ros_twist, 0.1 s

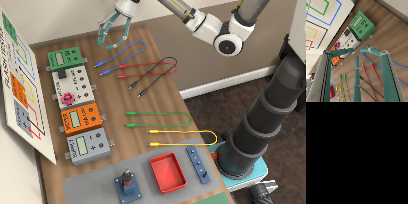R 507 -442 134, 63 19 -75, -71 -24 -66, 25, tips 0 -19 200, 16 10 200, -16 10 200. Base. Camera 617 388 981, -21 -51 -84, -95 31 5

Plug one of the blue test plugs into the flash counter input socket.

twist: {linear: {x: -0.027, y: -0.027, z: -0.020}, angular: {x: 0.01, y: 0.07, z: -0.07}}
gripper: {position: 0.025}
thumb: {thumb_x: 0.000, thumb_y: 0.000, thumb_z: 0.000}
index: {index_x: 0.000, index_y: 0.000, index_z: 0.000}
middle: {middle_x: 0.000, middle_y: 0.000, middle_z: 0.000}
cmd_vel: {linear: {x: 0.000, y: 0.000}, angular: {z: 0.00}}
